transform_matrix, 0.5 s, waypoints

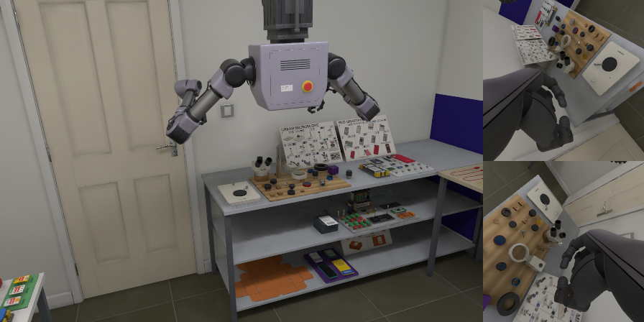R 457 -356 1212, 34 -25 -91, 10 97 -23, 4, tips 15 33 109, 22 60 110, 5 44 74, -11 40 66, -27 37 59. L 455 349 1213, 35 25 -91, -10 97 23, 6, tips 15 -32 108, 22 -61 109, 5 -44 74, -11 -40 66, -27 -38 60. Base. Camera -1419 560 1639, 92 -22 -33, -25 -97 -5
right matrix: -0.935 0.100 0.340 0.457 0.013 0.969 -0.249 -0.356 -0.354 -0.228 -0.907 1.212; gripper: 0.004; thumb: 0.015 0.033 0.109; index: 0.022 0.060 0.110; middle: 0.005 0.044 0.074; ring: -0.011 0.040 0.066; little: -0.027 0.037 0.059
left matrix: -0.933 -0.101 0.345 0.455 -0.013 0.969 0.249 0.349 -0.359 0.227 -0.905 1.213; gripper: 0.006; thumb: 0.015 -0.032 0.108; index: 0.022 -0.061 0.109; middle: 0.005 -0.044 0.074; ring: -0.011 -0.040 0.066; little: -0.027 -0.038 0.060
base: 0.000 0.000 0.000

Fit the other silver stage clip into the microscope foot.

right matrix: -0.935 0.100 0.342 0.457 0.013 0.969 -0.248 -0.358 -0.356 -0.227 -0.907 1.212; gripper: 0.005; thumb: 0.015 0.032 0.108; index: 0.022 0.061 0.110; ring: -0.011 0.041 0.066
left matrix: -0.933 -0.102 0.344 0.455 -0.013 0.968 0.251 0.348 -0.358 0.230 -0.905 1.212; gripper: 0.005; index: 0.022 -0.061 0.110
base: -0.006 0.033 0.066
